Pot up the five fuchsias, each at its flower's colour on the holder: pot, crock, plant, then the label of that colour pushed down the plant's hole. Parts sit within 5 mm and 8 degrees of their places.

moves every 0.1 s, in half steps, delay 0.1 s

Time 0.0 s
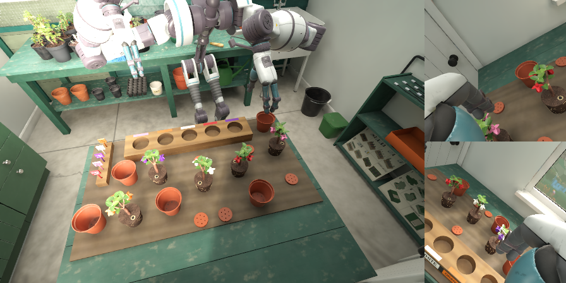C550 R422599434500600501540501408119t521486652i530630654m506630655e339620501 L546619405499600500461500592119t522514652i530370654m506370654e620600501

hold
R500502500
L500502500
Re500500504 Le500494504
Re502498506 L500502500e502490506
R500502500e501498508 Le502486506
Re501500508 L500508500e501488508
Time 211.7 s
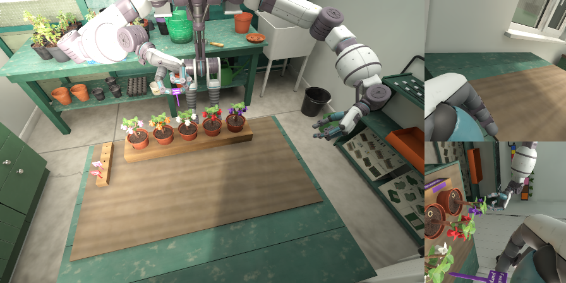C550 R470609400521557421597498524013t524534633i526579635m509556578e336604484 L615654393426564520527501596021t521471654i522413655m509446593e640590511

R613506548
R613510548498500500500
R613514548
R613518548498498500500
R611522548
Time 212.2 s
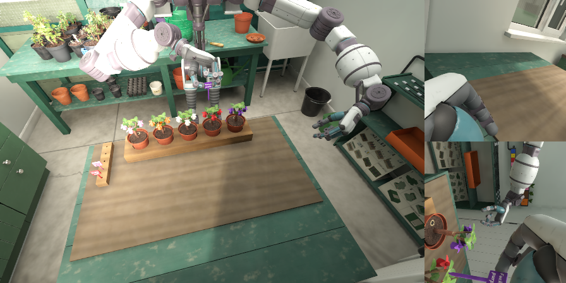C550 R502611414521556420597498524013t524534633i526579635m509556578e367623466 L615654393426564520527501596021t521471654i522413655m509446593e640590511

R605534545498500500500
R586554536498500500500
R562574524
R532594504
R511600487
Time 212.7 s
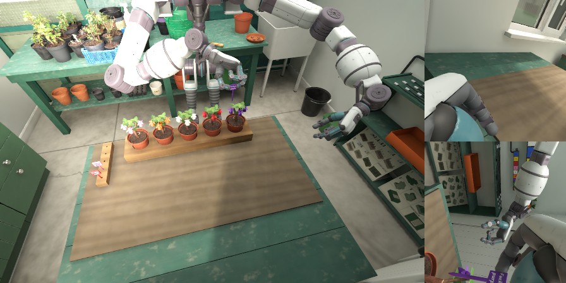C550 R525625423521555419597498524013t524534633i526579635m509556578e385638467 L615654393426564520527501596021t521471654i522413655m509446593e640590511

R502578472
R502546470
R503518480
hold
hold
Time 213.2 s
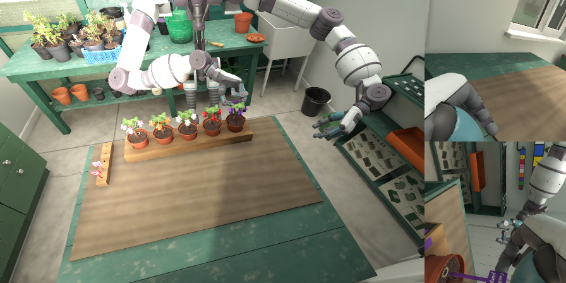C550 R526639417521555419597498524013t524534633i526579635m509556578e384641470 L615654393426564520527501596021t521471654i522413655m509446593e640590511

hold
hold
hold
R502502496
R504502494502500500500
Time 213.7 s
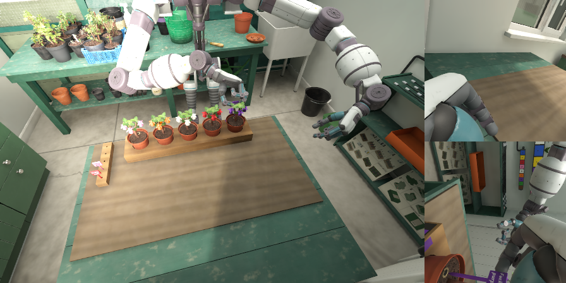C550 R526639417521555419597498524013t524534633i526579635m509556578e384641470 L615654393426564520527501596021t521471654i522413655m509446593e640590511

R502504496
R500506498
R500510500
R500510500
R500508500t500506498i502491496
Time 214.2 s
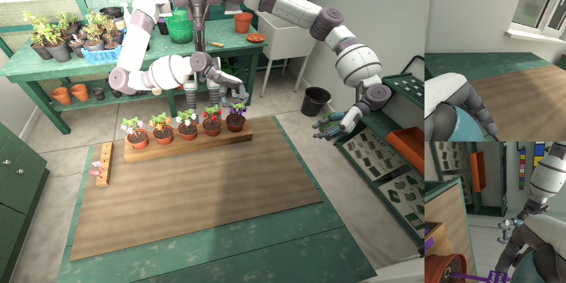C550 R527640416521556420597498524013t524534633i526579635m509556578e384641471 L615654393426564520527501596021t521471654i522413655m509446593e640590511

R500506500
R500504500
hold
hold
R500508498
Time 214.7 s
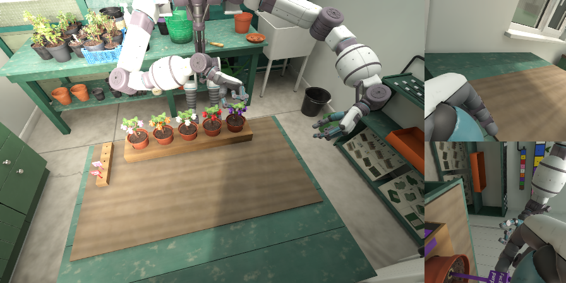C550 R527641417521556420597498524013t524534633i527579635m509556578e384641471 L615654393426564520527501596021t521471654i522413655m509446593e640590511

R498514498
R498520498
R498522498
R500524498
R500526498
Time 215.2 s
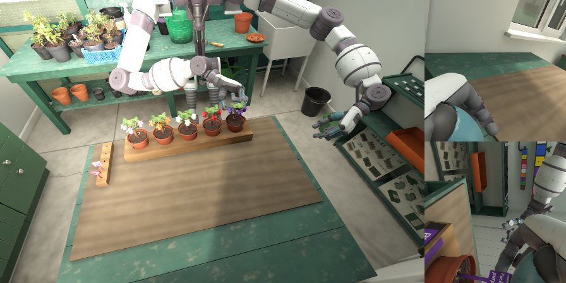C550 R527645416521556420597498524013t524535633i527579635m509556578e383643473 L615654393426564520527501596021t521471654i522413655m509446593e640590511

R500524498
R500520498
R500516498
R500514498
hold
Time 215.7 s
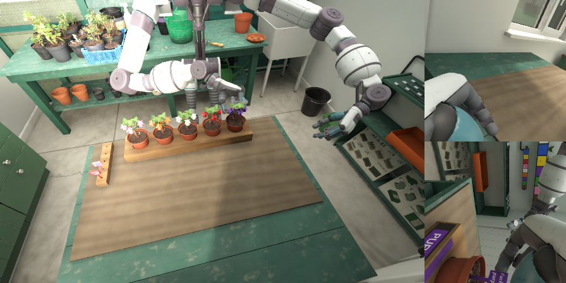C550 R527649416521556420597498524013t524535633i527579635m509556578e383644474 L615654393426564520527501596021t521471654i522413655m509446593e640590511

hold
hold
R500500500
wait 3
R500500500
hold
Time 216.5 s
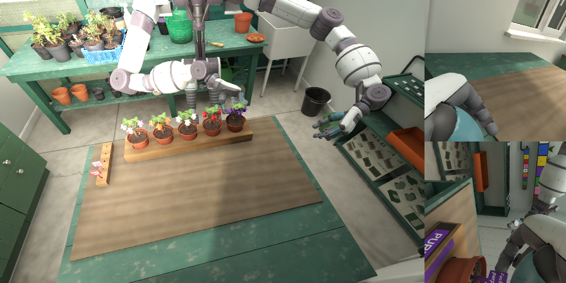C550 R527649416521556420597498524013t524534633i527579635m509556578e383644474 L615654393426564520527501596021t521471654i522413655m509446593e640590511

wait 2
Rt501504499i500494498
Rt500501499i500498499
Rt500499500i500501500
hold
Rt500499500
Rt500499500i500501500
Rt500496501i500503500
Rt500493500i499507500m500499505
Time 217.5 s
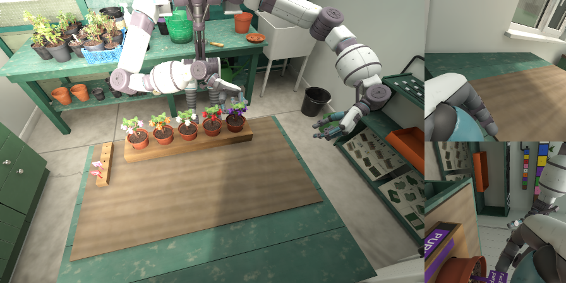C550 R527649416521556420597498524017t524532634i526582635m509556578e383644474 L615654393426564520527501596021t521471654i522413655m509446593e640590511

Rm500500507
Rt500499499m500500507
R500500504m500500507
R495496516m500499506
R492488530m500499506
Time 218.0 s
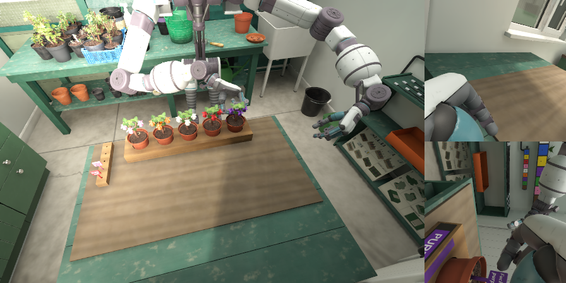C550 R526649417521556420597498524023t524528633i525588635m509555589e383644475 L615654393426564520527501596021t521471654i522413655m509446593e640590511

R489470545
R487446547
R484416529m500500501
R472402500t500498500i499502500
R438420472t500497500i499503500
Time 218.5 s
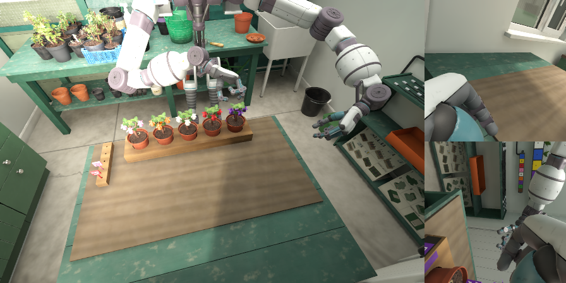C550 R522633425522555420597498525023t524528633i525588635m509554593e380640472 L615653393426564520527501596021t521471654i522413655m509446593e640590511

R405454453
R385480446
R379492446
R379498446
R381500446
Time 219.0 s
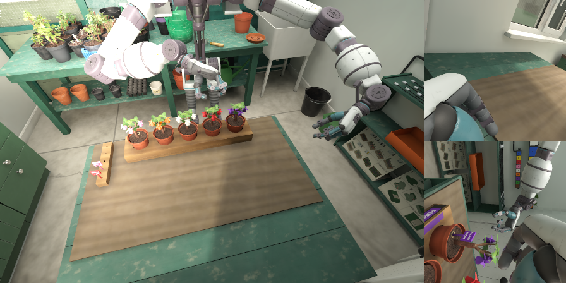C550 R497627414521556420597498525027t524526633i525591635m509554593e358626475 L614654393426564520527501596021t521471654i522413655m509446593e640590511

R384500444
R384500444502502502500
R382500444
R383500446
R383500446
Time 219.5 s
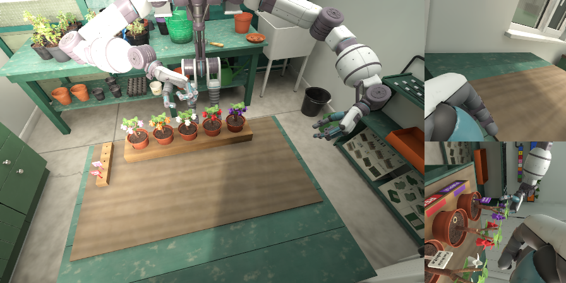C550 R463627398520557420597498524027t524526633i525591635m509554593e330601491 L615654393426564520527501596021t521471654i522413655m509446593e640590511

R383500446
R381502446
R381500446
R383502446
R383502446500502502500
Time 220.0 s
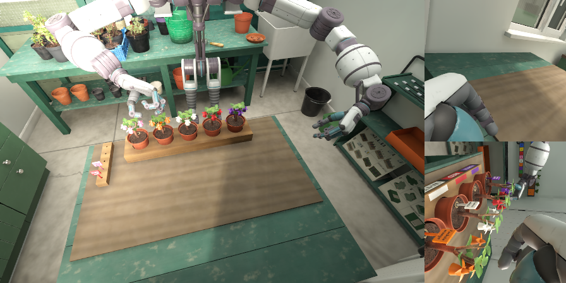C550 R432627384520557420597498524027t524526633i525591635m509554593e320589502 L615654393426564520527501596021t521471654i522413655m509446593e640590511

R383500448
R383500448
R383500446
R383504446
R385512446e502504496
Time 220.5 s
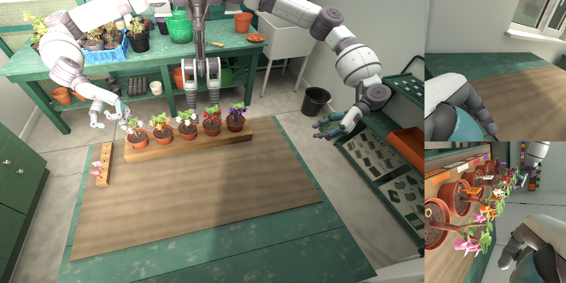C550 R404627371520557420597499523027t524525633i525591635m509554593e319588506 L615654393426564520526501596021t521471654i522413655m509446593e640590511

R393528451502502502500
R417564460
R446598474
R477618488
R494610496e516542497
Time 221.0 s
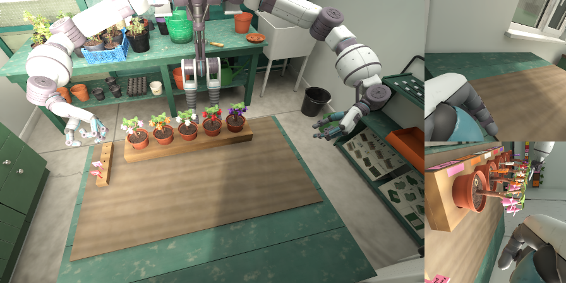C550 R383642361520558421597499523027t524525633i525591635m509554593e321595504 L615654393426564520527500596021t521471654i522413655m509446593e640590511

R502582500
R502550502
R502524502
hold
R500500500
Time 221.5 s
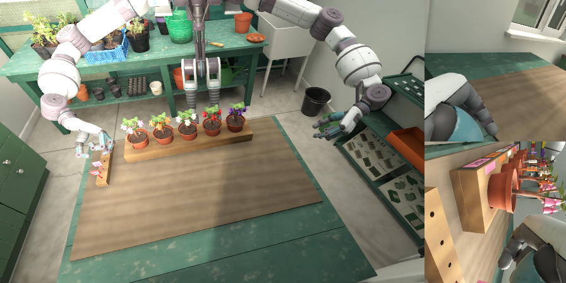C550 R383658361519557420597499523027t524525633i525591635m509554593e325602503 L615654393426564520527501596021t521471654i522413655m509446593e640590511

hold
hold
hold
R501506492502500498500
R503512484504500496500t500502500i500498500
R506520474506500496500t500501500i500499500
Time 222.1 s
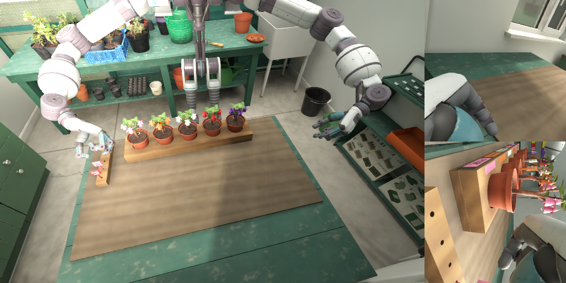C550 R383659360519558421597498523027t524526633i525591635m509554593e326604501 L615654393426564520527501596021t521471654i522413655m509446593e640590511

R506524468506500496500t501504500i501496499m500500498
R504522470t500502500i500498500m500500501
R503516480i500498500m500500499
R503508490m500500501
Rt500503500i500496500
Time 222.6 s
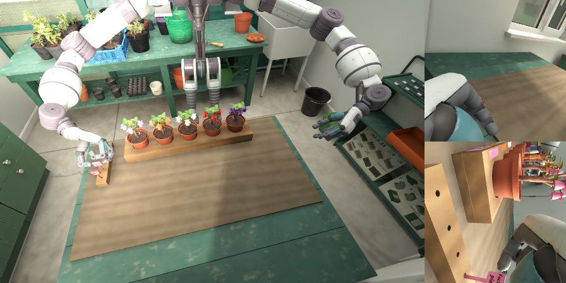C550 R384664354521560423597495523022t524529633i525588635m509554592e331608495 L615654393426564520527501596021t521471654i522413655m509446593e640590511

Rt500506500i501493500
Rt500509500i500495500
Rt500508500i500495500
Rt500497500i500499500
Rt501497499i501496498m500500499
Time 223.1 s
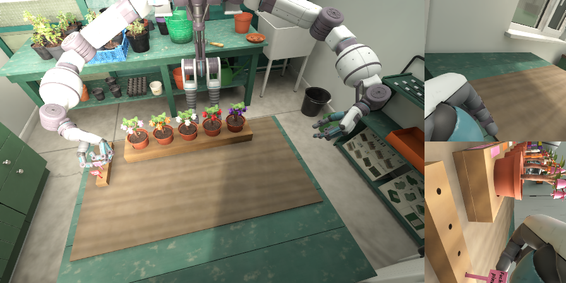C550 R384664354521560423597496523012t524536634i526583636m509554593e331608495 L615654393426564520527501596021t521471654i522413655m509446593e640590511

Rt501501498i501493497m500499496
Rt501506497i501493497
Rm500500496
Rt500508498i501492498m500500496
Rt500507498m500500496
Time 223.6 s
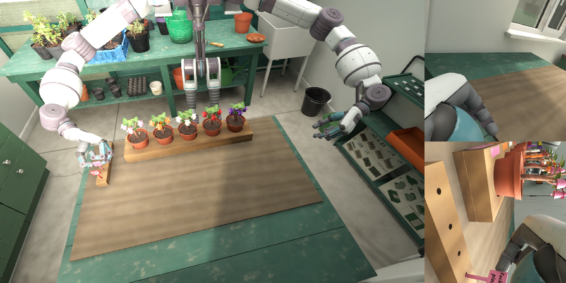C550 R384664354521560423597496523012t525534632i526580634m509554588e331608495 L615654393426564520527501596021t521471654i522413655m509446593e640590511

Rm500500496
Rm500500496
R500498500
R498486500m500500496
R498468498e490480499
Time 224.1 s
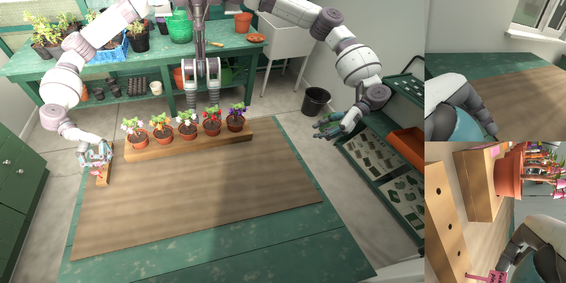C550 R384663354521560423597496523012t524535633i526580635m509554582e331608495 L615654393426564520527501596021t521471654i522413655m509446593e640590511

R498448498e488470499
R500434500m500502498e484466503
R511422517e477460514
R526416536500500500500e468456530
R537406549496500500500e461448539
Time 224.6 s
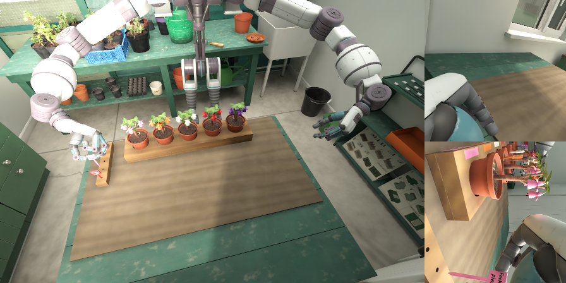C550 R385648356520560423597496522013t524535633i526580635m509556579e325598498 L615654393426564520527500596021t521471654i522413655m509446593e640590511

R540410559496498500500
R545418567
R549422570496496500500
R557448578496496500500
R562474584496498500500
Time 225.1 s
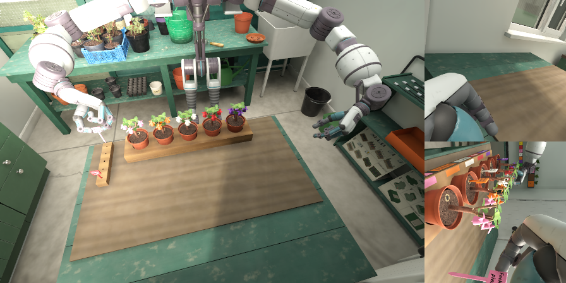C550 R397626372520558421597497523013t524535633i526580635m509556578e316585510 L615654393426564520527501596021t521471654i522413655m509446593e640590511

R562508586496498498500
R560538582496496498500
R557562570e493490522
R555564550498498500500
R539550519
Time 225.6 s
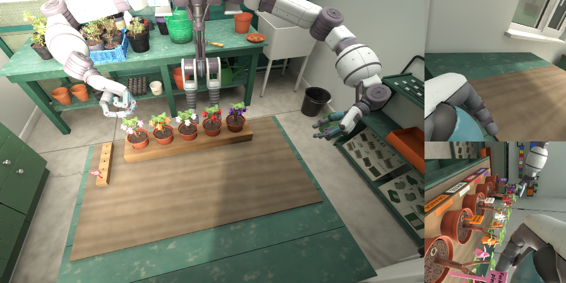C550 R412633393521555420597497524013t524535633i526580635m509556578e313580518 L615654393426564520527501596021t521471654i522413655m509446593e640590511

R524534496
R509516489
R502506494
hold
hold
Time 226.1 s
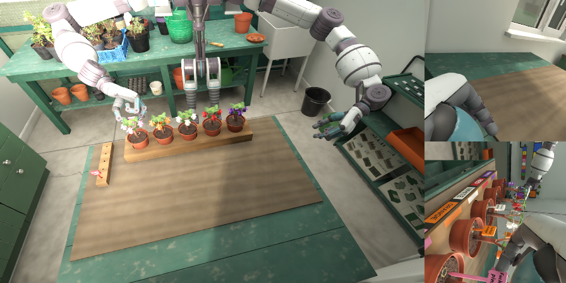C550 R417639393522555419597498524013t524535633i526580635m509556578e314584516 L615654393426564520527501596021t521471654i522413655m509446593e640590511

hold
hold
R502502496500500498500
R502506494502498498500
R500508496
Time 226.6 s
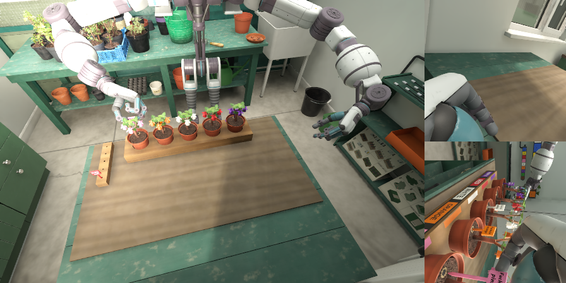C550 R417639392522555420597497525013t524535633i526580635m509556578e315585516 L615654393426564520527501596021t521471654i522413655m509446593e640590511

R500508498
R500508498
R500508500
R500508500
R500508500
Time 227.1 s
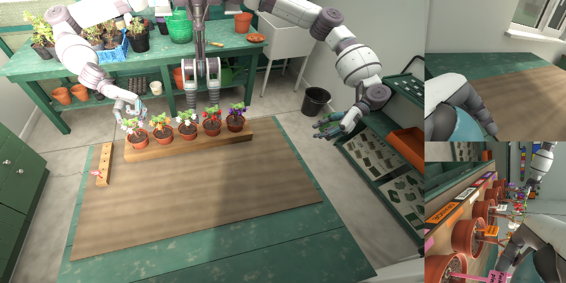C550 R417641392523556420597497525013t524535633i526580635m509556578e315586515 L615654393426564520527501596021t521471654i522413655m509446593e640590511

hold
hold
hold
R498496498
R498490500
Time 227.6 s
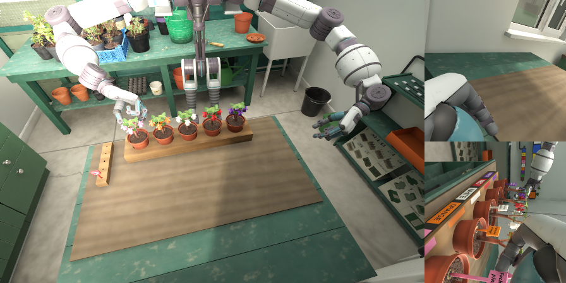C550 R417641392523556420597497525013t524535633i526580635m509556578e315586515 L615654393426564520527501596021t521471654i522413655m509446593e640590511

R500484500
R500484500
hold
hold
hold
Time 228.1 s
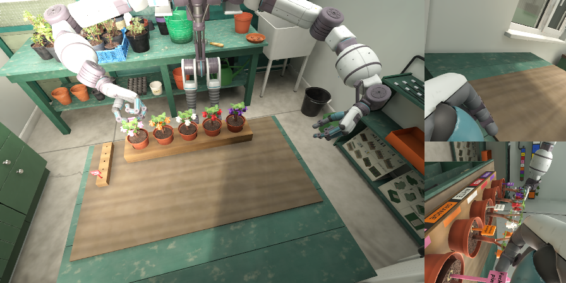C550 R417639392523556420597497525013t524535633i526580635m509556578e315585516 L615654393426564520527501596021t521471654i522413655m509446593e640590511

R500504500
R502508500
R502510502500502498500
R500510502
R500510502502500500500
R500508500
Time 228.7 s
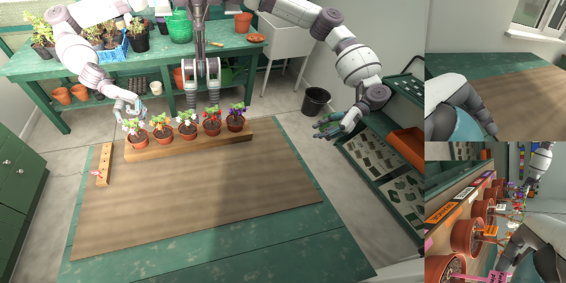C550 R417641392523556420597496525013t524535633i526580635m509556578e315586516 L615654393426564520527501596021t521471654i522413655m509446593e640590511

hold
hold
hold
hold
R500508498
R500514498
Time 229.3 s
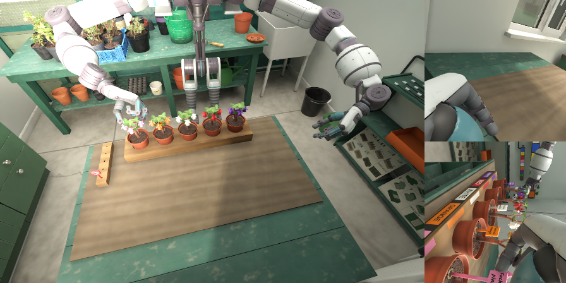C550 R417642392523556421597496525013t524535633i526580635m509556578e315586515 L615654393426564520527501596021t521471654i522413655m509446593e640590511

R498522496
R498524496
R500526496
R500524496
R500524498
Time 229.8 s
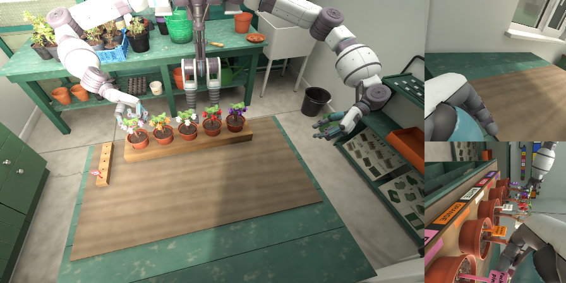C550 R417646391523556421597496525013t524535633i526580635m509556578e316589515 L615654393426564520527501596021t521471654i522413655m509446593e640590511

R498520498
R498518498
R500514498
R500512500
hold
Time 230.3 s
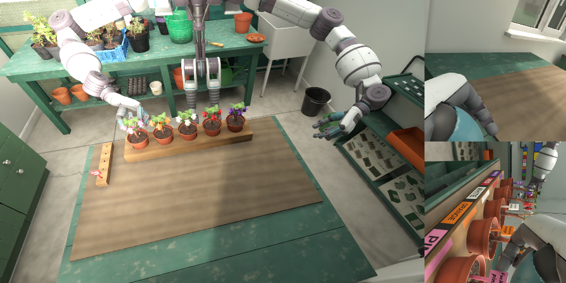C550 R417650391523556420597496525013t524535633i526580635m509556578e316591515 L615654393426564520527501596021t521471654i522413655m509446593e640590511

hold
hold
R500500500
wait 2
R500502500
Rt501503499i501494498
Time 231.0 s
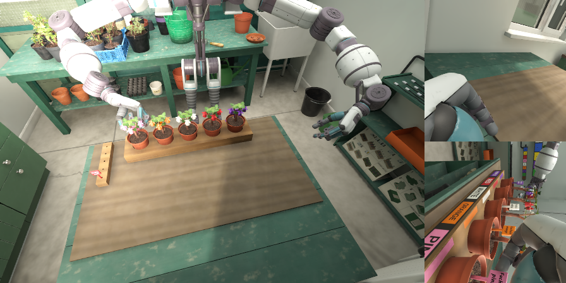C550 R417650391523556421597496525013t524535633i526580635m509556578e316591515 L615654393426564520527501596021t521471654i522413655m509446593e640590511

Rt500501500i500499500
Rt500499500i500501500
hold
Rt500499500
Rt500498500i500501500
Rt500495501i499504499
Rt500493500i499507499m500499506
Rt500495500m500500507
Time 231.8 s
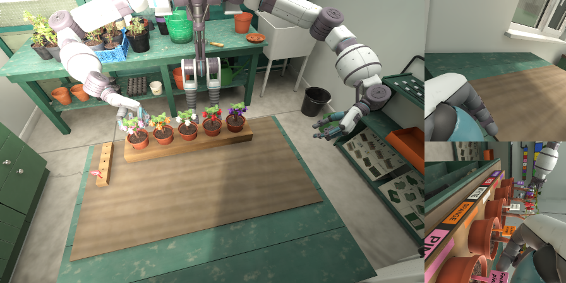C550 R417650391523556421597496525021t524529633i525585635m509556580e316591515 L615654393426564520527501596021t521471654i522413655m509446593e640590511

Rt501499500i500503500m500500507
R500498506m500500507
R497494520i500499500m500499506
R492484536t500501500m500499506
R489464545
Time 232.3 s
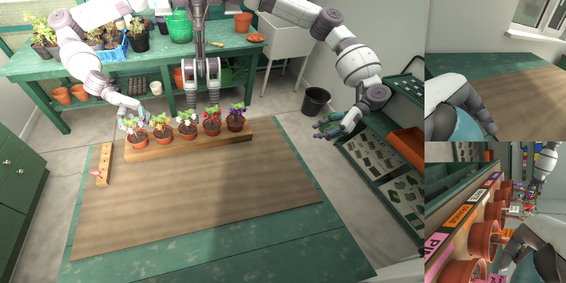C550 R417649394523556421597496525023t525528633i525588635m509555590e316590516 L615654393426564520527501596021t521471654i522413655m509446593e640590511

R489434543
R492402526
R486388495500500500500t500497500i500503501
R469402452500500502500
R452430416i500503500
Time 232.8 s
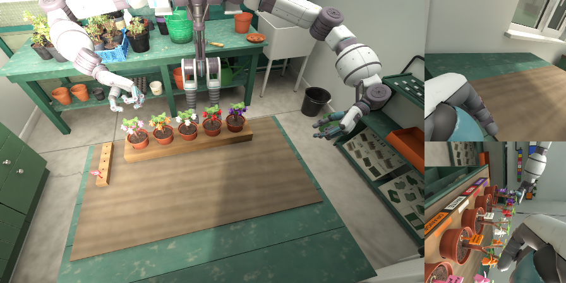C550 R412626397522556420597497524025t524527633i525590635m509554593e311575523 L615654393426564520527501596021t521471654i522413655m509446593e640590511

R439458396500502500500e517536451
R432480387500502502500e522542445
R432498387500502502500e530550436
R435516391500502502500e535554434
R439548400
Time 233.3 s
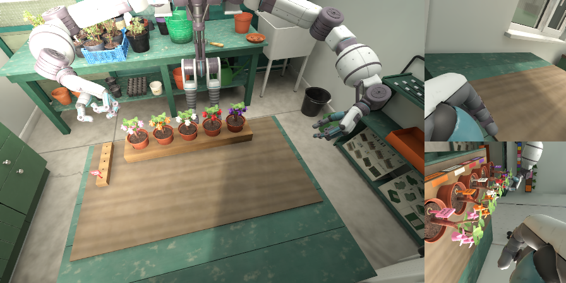C550 R395621369521557420597498524027t524526633i525591635m509554593e318587507 L615653393426564520527501596021t521471654i522413655m509446593e640590511

R448576412500504504500
R459598431
R471614452e534554470
R482624473500504502500e529552480
R489608485e525544490
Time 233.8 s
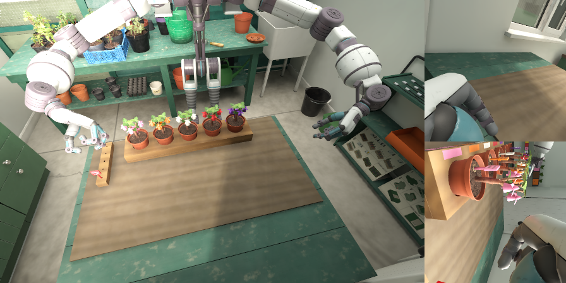C550 R385646353520557420597499523027t524526633i525591635m509554593e328603496 L615654393426564520527501596021t521471654i522413655m509446593e640590511

R496580494
R498546498
R500524502
R500508502
R500500502500500502500
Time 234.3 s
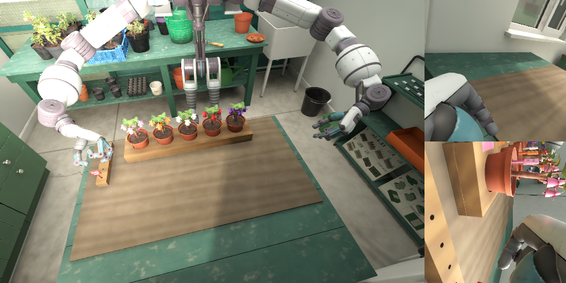C550 R385657352519557420597499522027t524526633i525591635m509554593e331608496 L615654393426564520527501596021t521471654i522413655m509446593e640590511

hold
hold
R501508490504500498500
R504514478506502496500t500502500i500498500
R506522468508502497500t500501500i500499500
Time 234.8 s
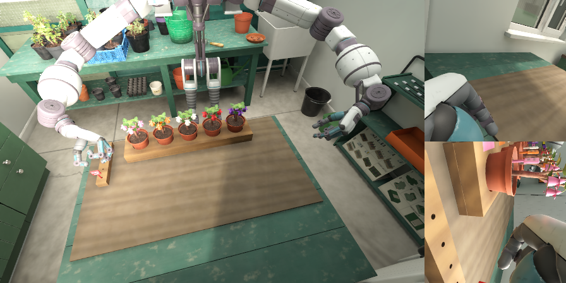C550 R385659350519559421598498522026t524526633i525591635m509554593e332609493 L615654393426564520527501596021t521471654i522413655m509446593e640590511

R506524464506502496500t500504499i500497499m500500499
R506522468504500498500t500502500i500498500m500500501
R506516478i500498500m500500499
R503508488i500500501m500500501
Rt499503500i500497501
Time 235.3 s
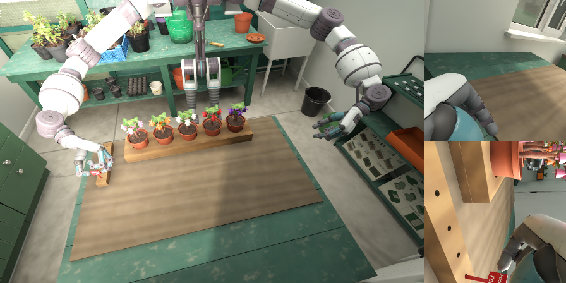C550 R386664343520561423597496522022t525529633i525588635m509554592e339612486 L615654393426564520527501596021t521471654i522413655m509446593e640590511

Rt500506500i501493501
Rt500509500i501490500
Rt500508500i501494500
Rt500496499i500499499
Rt501498499i501496498m500500498
